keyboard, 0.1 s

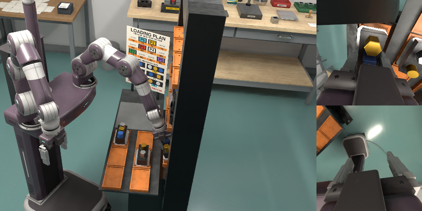R -348 1039 1000, 0 100 1, -47 1 -88, 94. L 149 1269 1326, 41 91 -1, -91 41 5, 56. Base. Camera 1399, 4 60 80, 100 -7 0

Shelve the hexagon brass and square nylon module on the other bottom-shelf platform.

L> d2 f4 x10
